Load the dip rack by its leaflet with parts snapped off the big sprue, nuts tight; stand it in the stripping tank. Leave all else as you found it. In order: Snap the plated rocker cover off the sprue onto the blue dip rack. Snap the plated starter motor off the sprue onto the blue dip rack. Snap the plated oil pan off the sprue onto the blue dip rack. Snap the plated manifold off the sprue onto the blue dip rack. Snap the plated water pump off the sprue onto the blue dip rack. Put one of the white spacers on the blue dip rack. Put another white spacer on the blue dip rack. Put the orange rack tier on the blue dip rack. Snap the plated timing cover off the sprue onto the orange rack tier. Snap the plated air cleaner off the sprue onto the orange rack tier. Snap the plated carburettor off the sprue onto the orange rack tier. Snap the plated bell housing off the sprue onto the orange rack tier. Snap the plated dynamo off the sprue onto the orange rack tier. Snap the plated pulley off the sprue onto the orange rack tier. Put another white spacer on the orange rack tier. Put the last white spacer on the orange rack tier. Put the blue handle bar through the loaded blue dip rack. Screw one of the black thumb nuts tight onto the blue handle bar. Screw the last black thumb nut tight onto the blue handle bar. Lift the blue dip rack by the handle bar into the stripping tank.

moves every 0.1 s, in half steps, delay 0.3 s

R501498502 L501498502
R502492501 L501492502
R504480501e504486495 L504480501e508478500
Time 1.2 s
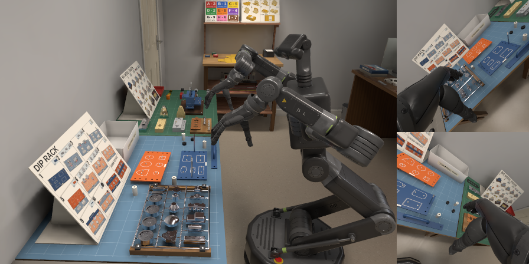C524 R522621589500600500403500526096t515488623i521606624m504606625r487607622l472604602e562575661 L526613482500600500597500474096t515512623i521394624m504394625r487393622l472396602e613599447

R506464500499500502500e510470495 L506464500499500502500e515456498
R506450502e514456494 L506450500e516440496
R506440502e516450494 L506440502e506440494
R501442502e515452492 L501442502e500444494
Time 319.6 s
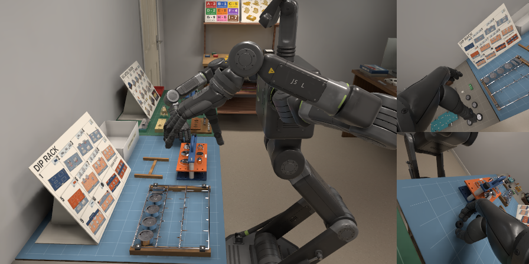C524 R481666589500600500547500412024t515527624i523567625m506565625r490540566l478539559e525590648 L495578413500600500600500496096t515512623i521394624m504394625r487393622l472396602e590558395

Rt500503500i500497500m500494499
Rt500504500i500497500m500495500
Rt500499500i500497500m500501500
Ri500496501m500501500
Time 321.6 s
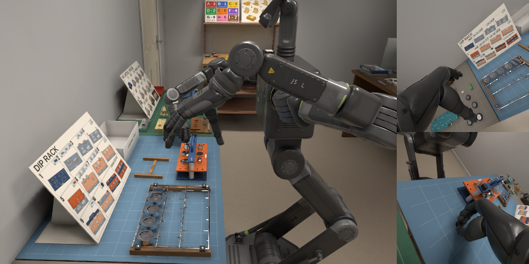C524 R480663589500600500547500412011t515533624i524561625m506558625r490541558l478541552e525589648 L495578413500600500600500496096t515512623i521394624m504394625r487393622l472396602e590558395

R469472435499516498500t501515495i499492497r500502499e463488474
R466482430500520500500
R473484431500520500500m500492497
R481482429500520500500
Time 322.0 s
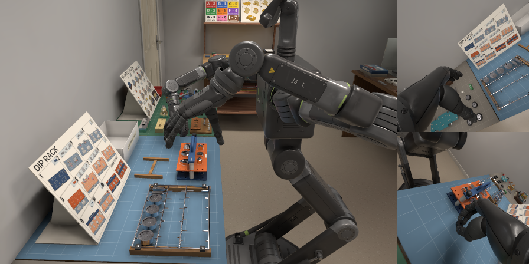C524 R478652582500600500541500409011t516533624i524561625m506558625r490541557l478542551e524585648 L495578413499600500600501496096t515512623i521394624m504394625r487393622l472396602e590558395

R488478415498524501500
R489474399498530501500e463484465
R495472385498532501500e457474457
R501472384500534500500t501516495
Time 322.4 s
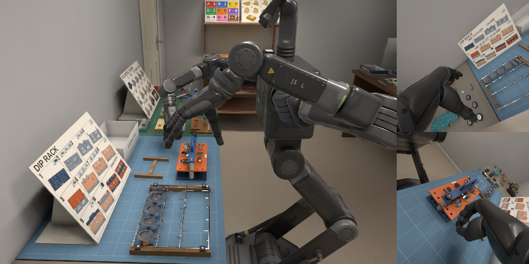C524 R473649568500600501528500404011t516533624i524560625m507558625r490543556l478542551e517584643 L495578413500600500600500496096t515512623i521394624m504394625r487393622l472396602e590558395

R517472383500534500500
R529472386500534500500
R542472390498534501500e462450445
R552472397498534501500
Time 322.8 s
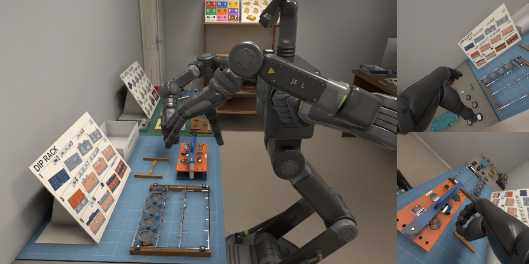C524 R472644546500600501507501400011t516533624i524560625m507558625r490543556l478542551e509580635 L495578413500600500600500496096t515512623i521394624m504394625r487393622l472396602e590558395

R560474404498530501500
R563476414498528501500
R552482433498524501500
R535486454500518500500
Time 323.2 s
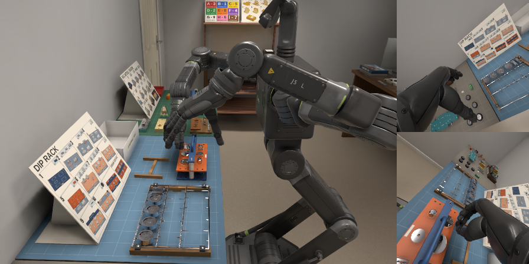C524 R481639525500600501485501401011t516533624i524560625m507558625r490543556l478542551e502571624 L495578413500600500600500496096t515512623i521394624m504394625r487393622l472396602e590558395

R519492475
hold
hold
Rm499491496
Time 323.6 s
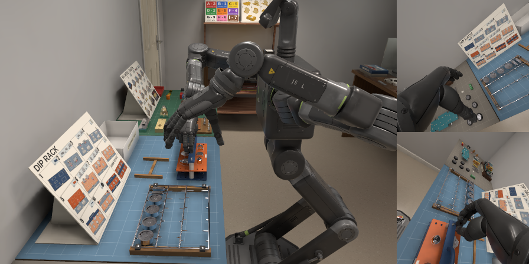C524 R490636512500600501472501404011t516533624i524560625m507558625r490543556l478542551e497566612 L495578413500600500600500496096t515512623i521394624m504394625r487393622l472396602e590558395

hold
hold
hold
R501500502
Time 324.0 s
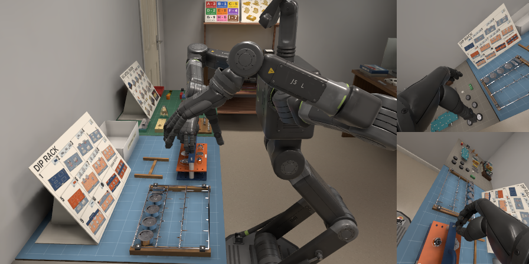C524 R491635512500600501471500404011t516533624i524560625m507558625r490543556l478542551e497566611 L495578413500600500600500496096t515512623i521394624m504394625r487393622l472396602e590558395

R499506503
R499510503
R499512503
R498512501
R498512501
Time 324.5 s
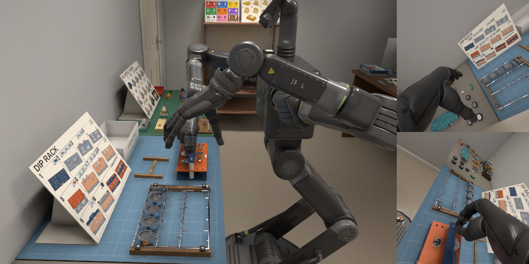C524 R491636512500600501471500404011t516533624i524560625m506558625r490543556l478542551e497566611 L495578413500600500600500496096t515512623i521394624m504394625r487393622l472396602e590558395

R498512501
R501510502
R501510502
R501512502
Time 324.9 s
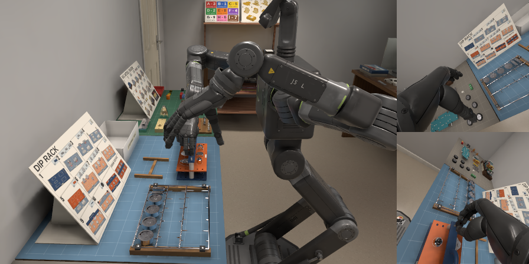C524 R491638512500600501471501404011t516533624i524560625m506558625r490543556l478542551e496568611 L495578413500600500600500496096t515512623i521394624m504394625r487393622l472396602e590558395

R499512503
R499512503
R499510503
R501506502
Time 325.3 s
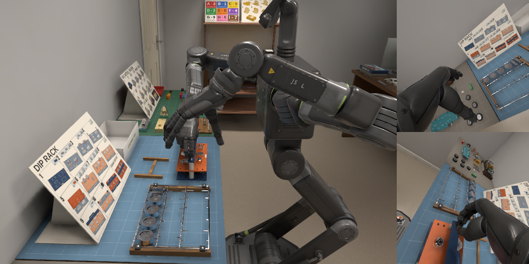C524 R491641512500600501471500404011t516533624i524560625m506558625r490543556l478542551e496570611 L495578413500600500600500496096t515512623i521394624m504394625r487393622l472396602e590558395

hold
hold
Rt501506498i500497499m500498499r500500501l500500501
Rt500497500i502503500m497502500r500499502
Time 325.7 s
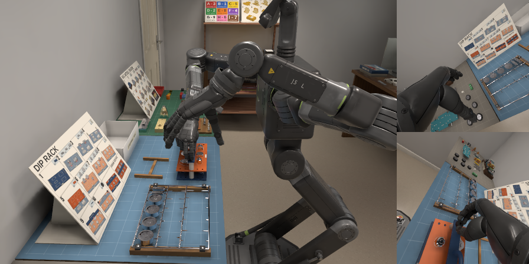C524 R490643512500600501471500404011t516533624i524560625m506558625r490543556l478542551e496571611 L495578413500600500600500496096t515512623i521394624m504394625r487393622l472396602e590558395

Rt499495500i503504500m497503500l500499502
Rt497497500i504502500m499504500r500499502
Rt494499500i505498500m503505500r500500502l501499502
Rt492501500i505495500m506505500r500500502
Rt494503500i503495500l501500502
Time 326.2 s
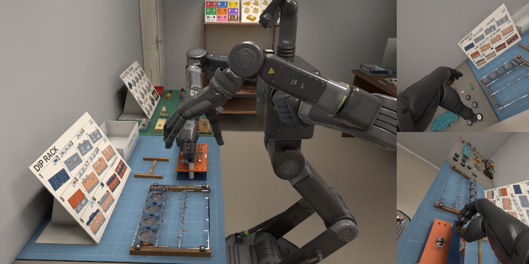C524 R491643512500600501471500404017t516530624i526563625m504560625r490542558l478541552e496572611 L495578413500600500600500496096t515512623i521394624m504394625r487393622l472396602e590558395

Rt498505500i500495500m504499500r500500501
Rt503510499i496494499m502494499r500500501
Rt505512498i494493498m500492498
Rt507510498m499492498r500500501
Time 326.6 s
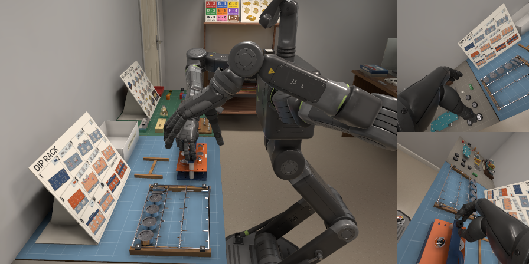C524 R491643512500600501471500404016t508531624i532558625m509565625r490542560l479541554e496572611 L495578413500600500600500496096t515512623i521394624m504394625r487393622l472396602e590558395

Rt507509498i497497499l500500501
Rt508509498i497497499m498492498
Ri496497499m497492498
Rt508510497i495497498m496492498
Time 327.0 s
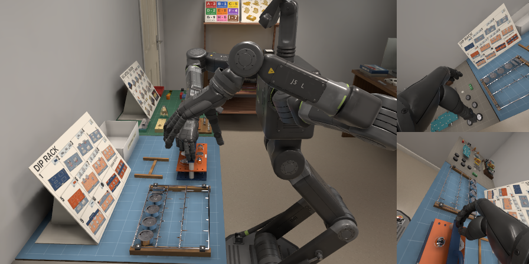C524 R491643512500600501471500404010t509534625i528556625m511562625r490542561l479541555e496572611 L495578413500600500600500496096t515512623i521394624m504394625r487393622l472396602e590558395

Rt508511497i495497498m496492498
Rt508511497i495496498m496491498
Rt507512496i495496498
Rm498492498
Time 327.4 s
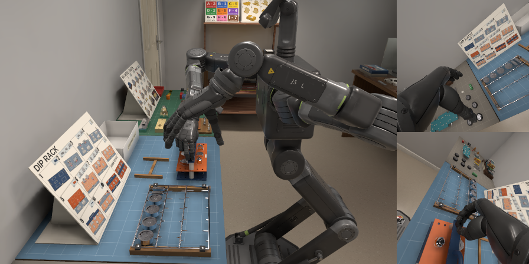C524 R490643512500600501471500404012t513533625i525559625m509559626r490542561l479541556e496571611 L495578413500600500600500496096t515512623i521394624m504394625r487393622l472396602e590558395

Rt503501499i498501499m498498499
Rt502498500i500503500m496500500r500500501
Rt501496500i501504500m495501500
Rt499497500i503502500m497503500
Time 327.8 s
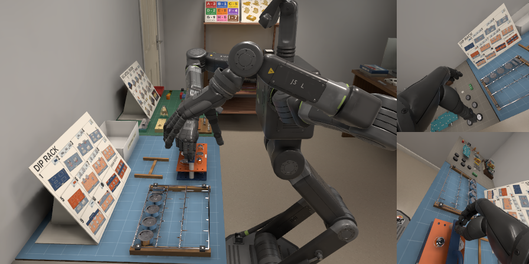C524 R490643512500600501471500404011t520533625i520562625m505555625r490542561l479541556e496571611 L495578413500600500600500496096t515512623i521394624m504394625r487393622l472396602e590558395

Rt493498500i507499500m502507500
Rt488500500i510495500m507509500
Rt488502500i509493500m509508500
Rt493504499i504493499m507503499
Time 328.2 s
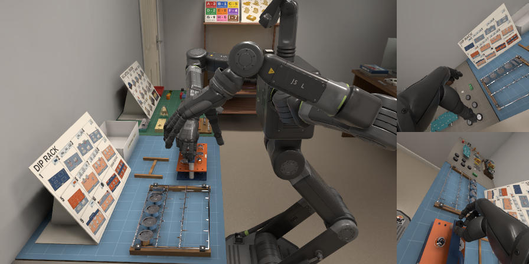C524 R491643512500600501471500404016t521530625i521566625m500556625r490542562l479541556e496572611 L495578413500600500600500496096t515512623i521394624m504394625r487393622l472396602e590558395

Rt500508499i499493499m504497499
Rt504512498i495492498m501493499
Rt505512498i494493499m500492499
Rt507509498i496496499m499493498
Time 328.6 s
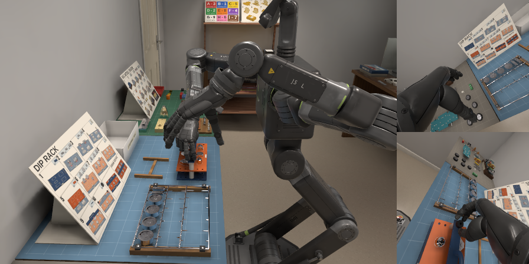C524 R491643512500600501471500404015t508532624i532558625m510565625r490542562l479541556e496572611 L495578413500600500600500496096t515512623i521394624m504394625r487393622l472396602e590558395

Ri496497499m498493498
R499500503t508509498i496497498m497493498
Rt508509497i495497498m497493498
Rt508510497i495497498m496492498
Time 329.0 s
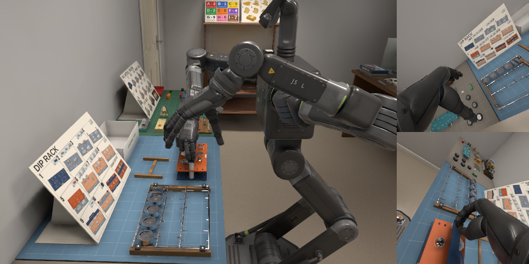C524 R491643512500600501471500404009t510534625i528556625m511561625r490542562l479541556e496571611 L495578413500600500600500496096t515512623i521394624m504394625r487393622l472396602e590558395

Rt507511497i495496498
Rt506511497i495496498m497492499
Rt505512497i496495498m498492499
Rm499493498
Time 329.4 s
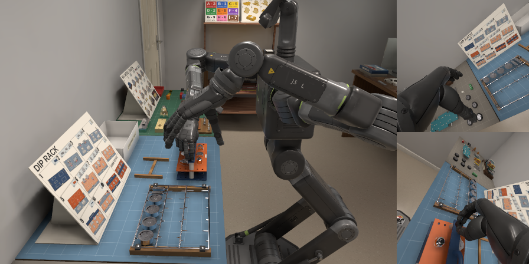C524 R490643512500600501471500404011t516533625i525560625m507558625r490542562l479541556e496571611 L495578413500600500600500496096t515512623i521394624m504394625r487393622l472396602e590558395

Rt502499499i499502499m497499499
Rt501496499i500505499m495501499
Rt499496499i502504499m496503500
Rt495497500i505501500m500506500
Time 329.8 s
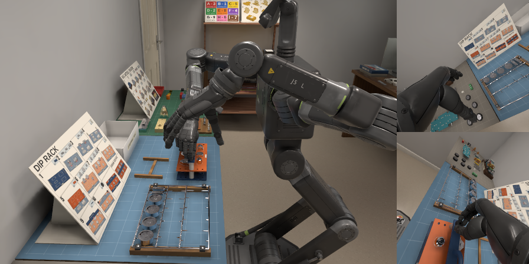C524 R490643512500600501471500404010t521533625i521562625m505554625r490542562l479541556e496571611 L495578413500600500600500496096t515512623i521394624m504394625r487393622l472396602e590558395

Rt490499500i509496500m505508500
Rt488501500i510493500m509508500
Rt491503500i506493500m508505500
Rt497506500i501493500m505500500
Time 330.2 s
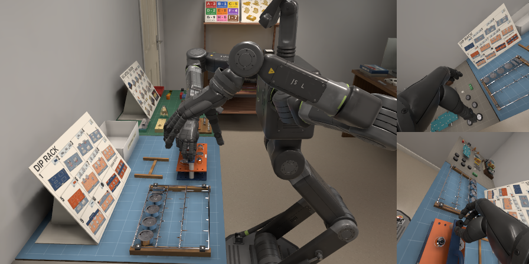C524 R491643512500600501471501404018t518529624i524565625m501558625r490542562l479541556e496572611 L495578413500600500600500496096t515512623i521394624m504394625r487393622l472396602e590558395

Rt502511499i496493499m502494499
Rt505513498i494492499m500492499
Rt507509498i496496499m499492498
Ri496497499
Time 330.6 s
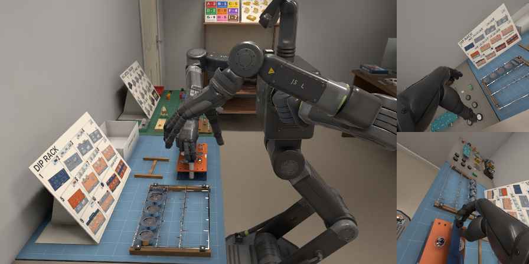C524 R491643512500600501471500404012t509533624i531557625m510564625r490542562l479541556e496572611 L495578413500600500600500496096t515512623i521394624m504394625r487393622l472396602e590558395

Rt507508498m498493498
Rt507509497i496497498m497493498
Rt508510497i495497498m496492498
Rt508510497i494497498m496492498
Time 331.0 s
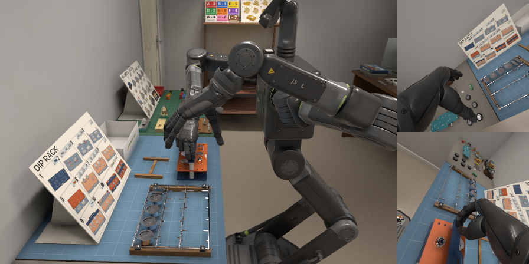C524 R490643512500600501471500404010t511534625i528556625m511561625r490542562l479541556e496572611 L495578413500600500600500496096t515512623i521394624m504394625r487393622l472396602e590558395

Rt507511497i494497498m497491498
Rt506512497m498491498
Ri497495498m498492498
Rt502501500i499501500m497497500
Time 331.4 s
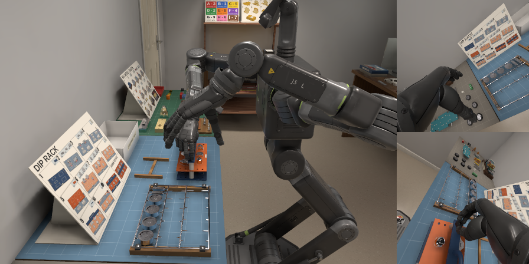C524 R490643512500600500471500404012t516533625i524560625m507558625r490542562l479541556e496572611 L495578413500600500600500496096t515512623i521394624m504394625r487393622l472396602e590558395

Rt502497500i500504500m495500500
Rt501497499i501504500m496502500
Rt498497499i504502499m499504499
Rt492498500i507498500m503507500
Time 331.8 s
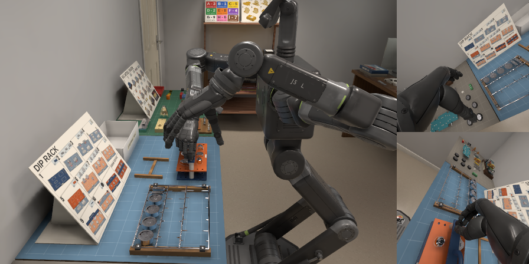C524 R490643512500600501471500404011t520532625i521562625m504554625r490542562l479541556e496571611 L495578413500600500600500496096t515512623i521394624m504394625r487393622l472396602e590558395

Rt488500500i510494500m508509500
Rt488502500i507493500m508508500
Rt494505499i503493499m506502499
Rt501509499i498493499m503496499
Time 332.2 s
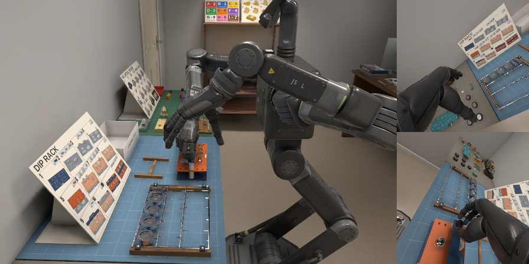C524 R491643512500600501471501404018t516529625i526564625m503560625r490542562l479541556e496572611 L495578413500600500600500496096t515512623i521394624m504394625r487393622l472396602e590558395

Rt505512498i495493499m501492499
Rt507510499i495495499m499491499
hold
Rt507509498i496497499
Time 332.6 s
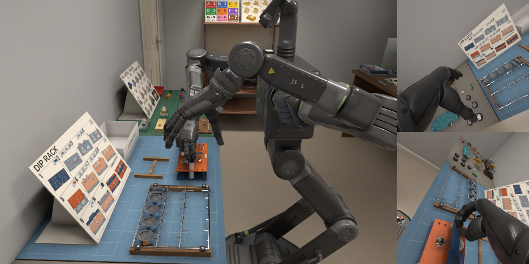C524 R491643512500600501471501404010t509534624i530555624m510563625r490542562l479541556e496572611 L495578413500600500600500496096t515512623i521394624m504394625r487393622l472396602e590558395

Rt507509497i496497498m498493497
Rt508510497i496498498m497492498
Rt508510497i495497498m496492498
Rt508511497i495497498m496491498
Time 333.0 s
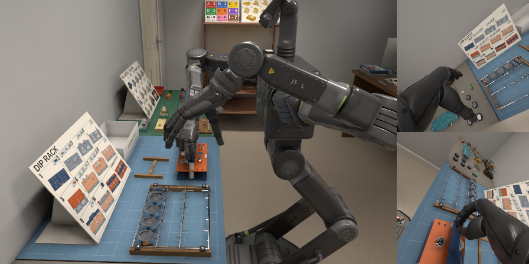C524 R491643512500600501471500404010t511534625i527556625m510561626r490542562l479541556e496571611 L495578413500600500600500496096t515512623i521394624m504394625r487393622l472396602e590558395

Rt507511497i495496498m497491498
Rt506512496i496495498m498491498
Rt503501499i497501499m498497499
Rt502498500i499503500m497500500
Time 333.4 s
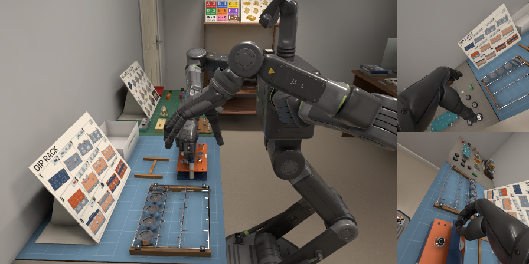C524 R490643512500600501471500404012t516532625i523560625m506558626r490542562l479541556e496571611 L495578413500600500600500496096t515512623i521394624m504394625r487393622l472396602e590558395

Rt502496500i501504500m496502500
Rt500497500i503503500m497503500
Rt495498500i506500500m501506500
Rt489500500i509495500m506508500
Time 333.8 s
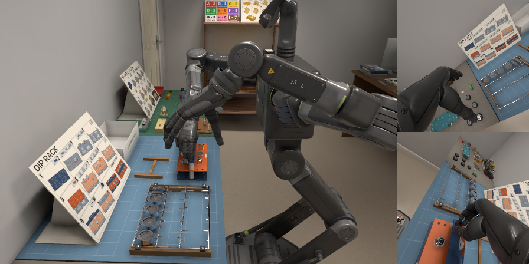C524 R490643512500600501471500404013t520531625i520564625m503554625r490542562l479541556e496571611 L495578413500600500600500496096t515512623i521394624m504394625r487393622l472396602e590558395

Rt487502500i509493500m509508500
Rt491504500i505493500m507504500
Rt498507499i500493499m504499499
Rt504511498i496493499m501494499
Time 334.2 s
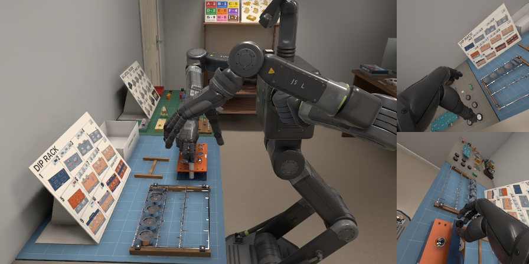C524 R491643512500600501471500404018t514529625i528563625m505562625r490542562l479541556e496572611 L495578413500600500600500496096t515512623i521394624m504394625r487393622l472396602e590558395

Rt506512497i494493498m500492498
Rt507509498i496496499m499492498
Rt507509498i496496498
Rt508509498i496497498m498493498
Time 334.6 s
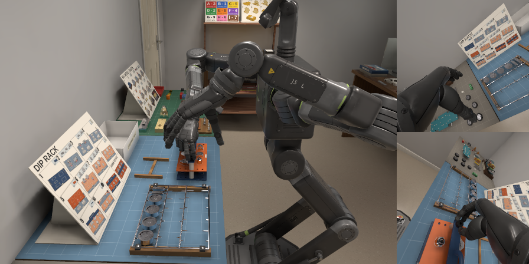C524 R491643512500600501471501404010t508534625i530556625m510563625r490542562l479541556e496572611 L495578413500600500600500496096t515512623i521394624m504394625r487393622l472396602e590558395

R501500502t508509497m497492498
Rt508510497i495497498m496492498
Rt508510497i495496498m496492498
Rt507511497i494496498m497492499
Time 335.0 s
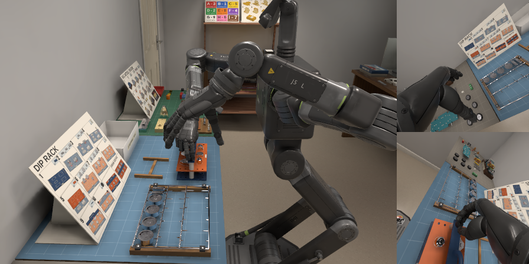C524 R490643512500600501471500404011t511533625i527558625m510561625r490542562l479541556e496572611 L495578413500600500600500496096t515512623i521394624m504394625r487393622l472396602e590558395

Rm498492499
Rt505512497i496494498
Rt503500500i499502500m497499500
Rt502497500i501504500m495501500
